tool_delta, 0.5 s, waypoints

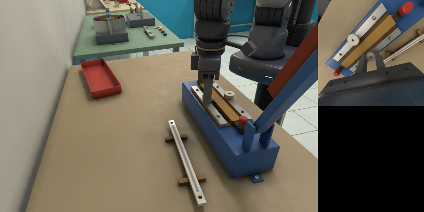R 113 296 504, 0 100 0, -23 0 -97, 25. Base. Camera 399, -3 54 84, 100 5 0

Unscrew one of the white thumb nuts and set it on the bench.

R499500496500500427475
